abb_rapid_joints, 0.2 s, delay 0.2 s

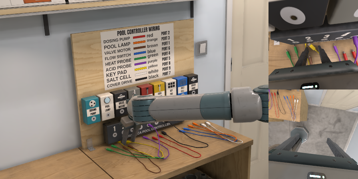R joints -9 135 42 93 -41 108 -147, 424 -378 560, 0 0 -100, 0 -100 0, 128. L joints 83 44 -98 76 71 -56 42, 803 371 16, 42 2 -91, 5 -100 0, 44. Torso joints 667. Base. Camera -643 1184 783, 82 -49 -29, -53 -85 -5
T_ROB_R: MoveAbsJ [-9.3,134.7,42.4,93.2,-41.3,108.2,-147.1], vmax, fine, tool0;
T_ROB_R: g_MoveTo 128.0;
T_ROB_L: MoveAbsJ [82.6,44.0,-97.8,75.8,70.9,-56.3,42.2], vmax, fine, tool0;
T_ROB_L: g_MoveTo 43.7;
Set_torso [666.6];
Set_base [0.0,0.0,0.0];

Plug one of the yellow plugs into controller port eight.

T_ROB_L: MoveAbsJ [82.6,43.8,-97.7,74.9,71.3,-56.1,41.1], vmax, fine, tool0;
Set_base [0.1,0.0,0.0];
